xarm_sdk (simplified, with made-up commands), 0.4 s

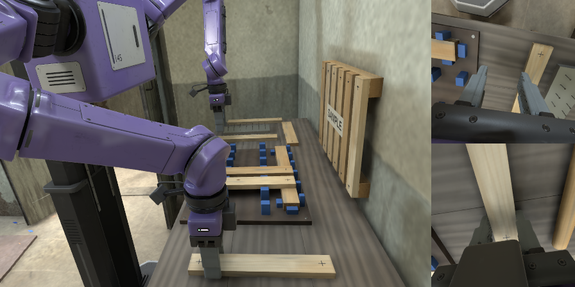R 376 -336 817, 0 0 -100, 4 -100 0, 39. L 316 236 886, 1 0 -100, 0 100 0, 48. Base. Camera 476 -708 1193, -18 91 -36, 98 16 -10
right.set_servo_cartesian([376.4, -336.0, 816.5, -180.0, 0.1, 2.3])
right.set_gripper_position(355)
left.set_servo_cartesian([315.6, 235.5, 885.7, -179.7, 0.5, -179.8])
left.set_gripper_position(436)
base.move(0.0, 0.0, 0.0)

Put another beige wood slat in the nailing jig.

right.set_servo_cartesian([376.1, -335.5, 814.4, -180.0, 0.3, 2.2])
right.set_gripper_position(2)
left.set_servo_cartesian([310.8, 305.5, 842.1, -180.2, 0.2, -180.3])
